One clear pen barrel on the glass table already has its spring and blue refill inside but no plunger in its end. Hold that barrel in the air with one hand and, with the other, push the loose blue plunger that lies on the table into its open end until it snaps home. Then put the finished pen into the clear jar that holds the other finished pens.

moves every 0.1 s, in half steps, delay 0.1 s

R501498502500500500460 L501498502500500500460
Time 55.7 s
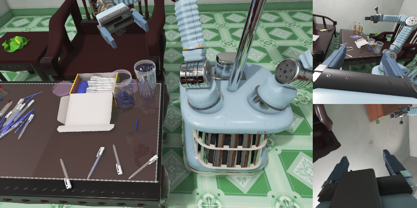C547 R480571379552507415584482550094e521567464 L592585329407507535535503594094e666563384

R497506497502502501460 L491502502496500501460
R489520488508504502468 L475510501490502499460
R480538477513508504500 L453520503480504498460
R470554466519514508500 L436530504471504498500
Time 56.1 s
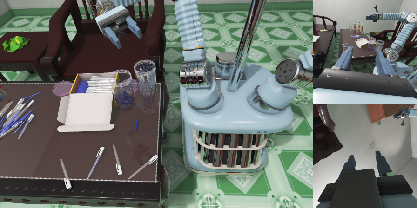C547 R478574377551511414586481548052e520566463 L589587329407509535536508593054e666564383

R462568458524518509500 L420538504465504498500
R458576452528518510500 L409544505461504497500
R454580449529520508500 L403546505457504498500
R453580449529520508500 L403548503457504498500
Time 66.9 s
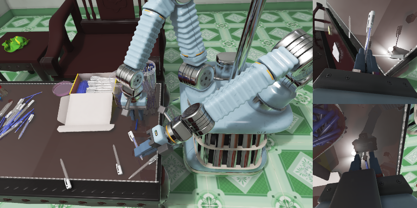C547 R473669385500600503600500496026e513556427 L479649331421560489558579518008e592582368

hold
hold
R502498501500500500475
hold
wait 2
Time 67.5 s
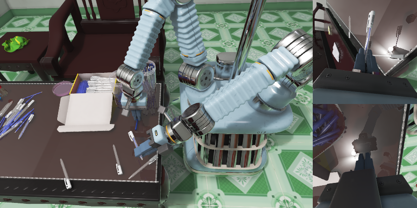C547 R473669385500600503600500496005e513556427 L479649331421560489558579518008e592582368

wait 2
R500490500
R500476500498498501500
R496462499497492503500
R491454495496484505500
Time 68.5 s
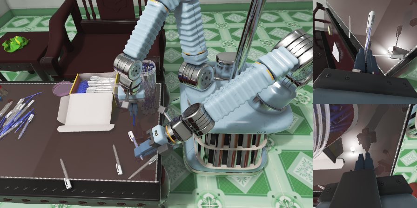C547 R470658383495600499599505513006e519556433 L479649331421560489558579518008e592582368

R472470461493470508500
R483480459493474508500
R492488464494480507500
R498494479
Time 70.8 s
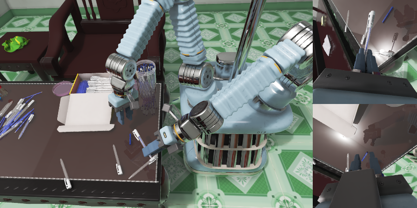C547 R464652368491599489570514570026e513557431 L486649332424564490556572540008e596577371

R505496483503444503500 L536494519526482495500
R507496483503444503500 L535496523526482495500
R507494483503446503500 L533496524524482495500
R505496483503444503500 L530496525524482495500
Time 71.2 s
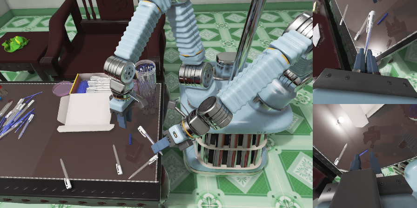C547 R465652364494599489536513592026e510557429 L494648335427568493552561560008e599572375

R505496483503444503500 L527496529526482495500
R505496483503444503500 L526496531526482495500
R505496483501444502500 L526498531526482495500
R505498483501444502500 L524496532526482495500
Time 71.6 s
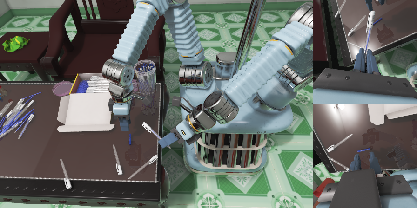C547 R466652360496599489496510599026e508558427 L500648341430572497544546577008e601569380

R506498485503444503500 L523496534526482495500
R506498485503444503500 L523498536524482495500
R505500485503444505500 L521498535524482497500
R505502483503444505500 L521498535526482497500
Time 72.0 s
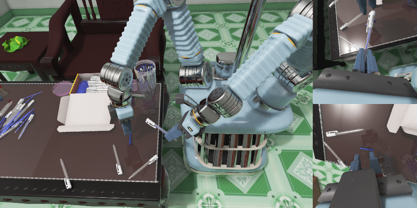C547 R467652357499600490457508590026e506558424 L505648348433574501534529589008e603566385

R505502485503444503500 L521496535526482495500
R504504487503444503500 L518496537526482495500
R504506487503444503500 L518496537524482495500
R506508487503444503500 L519496535524482495500
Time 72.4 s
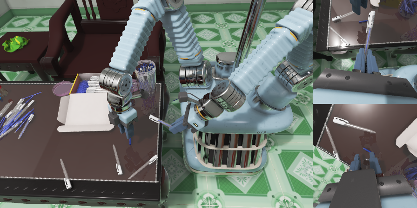C547 R468653353500600493424505565026e504559420 L509648355435576507522511597008e605563389

R505510491503444503500 L520496537526482495500
R502510492501444502500 L521498535526482495500
R502512492501444502500 L521496535526482497500
R502514494503446503500 L521496533526482497500
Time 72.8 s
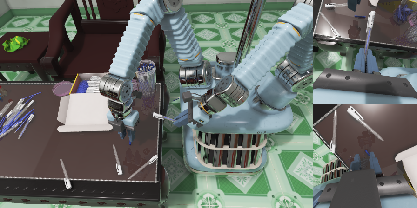C547 R468656351501600495405502530026e503559416 L512648362436576512509492599008e608561392

R501512496503452503500 L521496529522484496500
R501512498501460502500 L518496524518488497500
R502518499499476502500 L513496518513492498500
R502524499 L509496513511494499500
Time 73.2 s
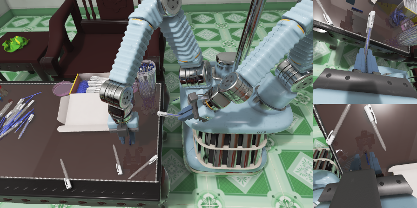C547 R468660350501600497400501495026e501560412 L517648368436575517497476597008e611559394

R502516499
R502504501 L503498503
hold
hold
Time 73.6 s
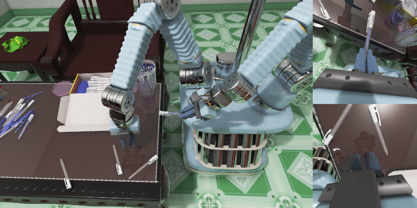C547 R469663350501600497400500491026e501561410 L518648370436575519494471596008e612559394

hold
R499506502
R499518502
R502522501
R502518501
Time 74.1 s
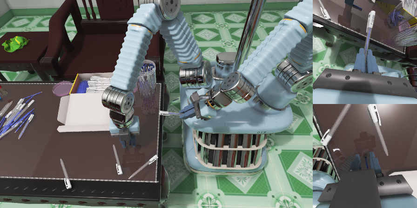C547 R468665350501600497400500491026e500561409 L518648370436575519494471596008e612559394

R499510502
R499504502
R502500501
hold
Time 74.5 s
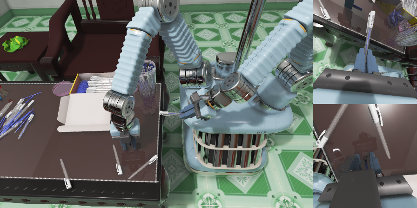C547 R468669350501600497400500491026e500562407 L518648370436575519494471596008e612559394

R502498501502500501500
hold
hold
R502498501498500499474
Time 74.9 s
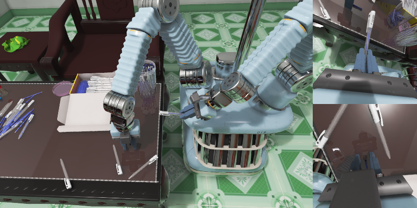C547 R468669350500600498400500491026e499562407 L518648370436575519494471596008e612559394

hold
hold
hold
hold
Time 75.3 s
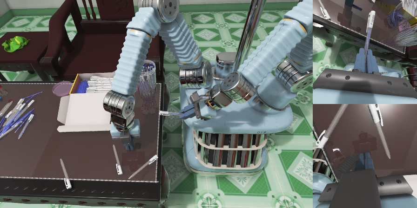C547 R468669350500600497400500491005e500562407 L518648370436575519494471596008e612559394

hold
R499490502500502500500
R499476502498504499500
R497464503494508500500 L498496501
R494462505490518497500 L493494502
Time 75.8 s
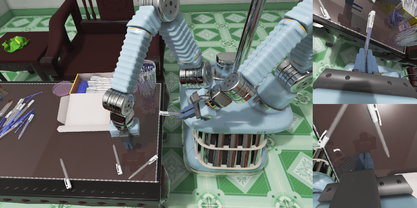C547 R468666350501600496400500493005e500561408 L518648369436575519494471596008e612559394

R493462504487526496500 L489494503
R488458505485530495500 L482492503
R486456506483532495500 L476490503
R485456508483532495500 L474490505
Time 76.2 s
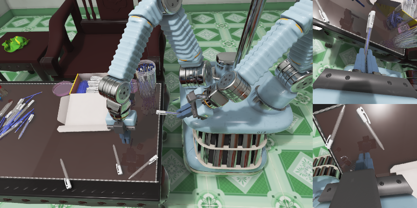C547 R466658351502599487401503511005e502560416 L514647370436575519494471596008e610560394

R485458510483532495500 L472490504
R485458510483534495500 L472490504
R482458511483534495500 L470490504
R482458513483532495500 L470490504
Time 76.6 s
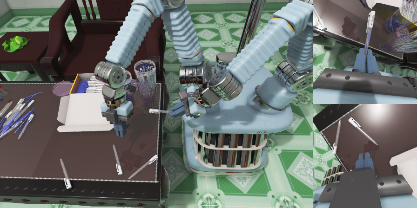C547 R463650352501597474407510534005e505558424 L508646371436575519494471596008e606561395

R482458513483532495500 L472490504
R480458511483532495500 L472490504
R480458513483534495500 L472488504
R481460515483532495500 L472490504
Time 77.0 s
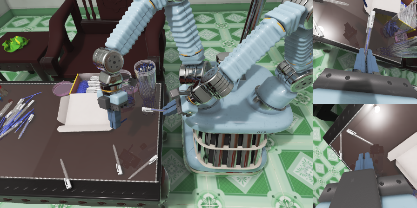C547 R458642355497593462418519553005e509558432 L502644371436575519494471596008e601563396

R481460515483532495500 L472490504
R479460515483532495500 L472490504
R478460517483532495500 L472490504
R480458517483534495500 L472488504
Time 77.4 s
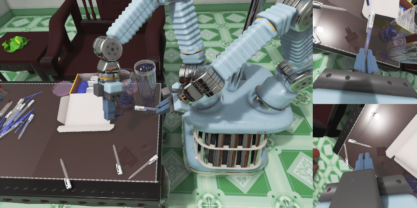C547 R454634358490588453433529568005e513558439 L496643372436575519494471596008e597565397

R480458519483534495500 L472490504
R482460520483532495500 L472490504
R486464521483530495500 L472490504
R490468520485526495500 L476490503
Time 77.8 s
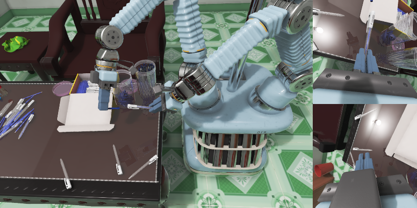C547 R449626362481582446452541578005e519558444 L489641373436575519494471596008e593567397

R499476518490520497500 L482492503
R506486514494514498500 L487494502
R510494507496508499500 L493494502
hold
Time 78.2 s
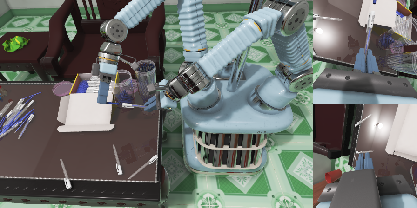C547 R449623365475578443464547580005e524558448 L485640373436575519494471596008e590569398

hold
hold
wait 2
R505498504
R509500505499498502500
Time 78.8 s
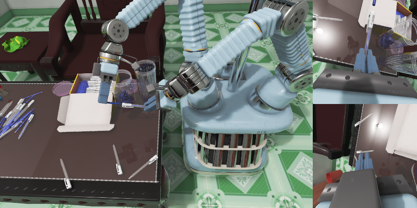C547 R450623365475578443464548580005e525559448 L485640373436575519494471596008e589569398

R511502505
R511502505
R510500503
R508496502
